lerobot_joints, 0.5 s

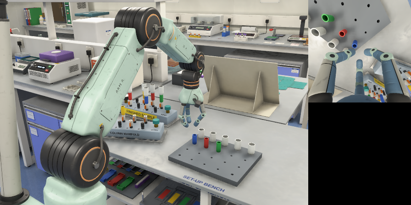R joints -2 31 84 0 56 -104, 548 21 116, 0 1 -100, -27 96 1, 26, tips 0 -21 147, 18 11 147, -18 10 146. Torso joints 270. Base. Camera -403 -520 635, 74 56 -37, 59 -81 -4
{"j1.pos": -1.8, "j2.pos": 31.3, "j3.pos": 84.5, "j4.pos": 0.5, "j5.pos": 56.0, "j6.pos": -104.0, "grip.pos": 18, "thumb_x.pos": 0.0, "thumb_y.pos": -20.7, "thumb_z.pos": 146.8, "index_x.pos": 18.1, "index_y.pos": 10.8, "index_z.pos": 146.7, "middle_x.pos": -18.4, "middle_y.pos": 10.2, "middle_z.pos": 146.0, "t1.pos": 269.6, "forward.pos": 0.0, "left.pos": 0.0, "turn_left.pos": 0.0}

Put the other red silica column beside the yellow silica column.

{"j1.pos": 4.7, "j2.pos": 34.3, "j3.pos": 84.0, "j4.pos": 1.0, "j5.pos": 53.1, "j6.pos": -110.2, "grip.pos": 18, "thumb_x.pos": 0.0, "thumb_y.pos": -20.7, "thumb_z.pos": 146.8, "index_x.pos": 17.7, "index_y.pos": 10.4, "index_z.pos": 145.8, "middle_x.pos": -19.0, "middle_y.pos": 10.9, "middle_z.pos": 146.0, "t1.pos": 269.6, "forward.pos": 0.0, "left.pos": 0.0, "turn_left.pos": 0.0}
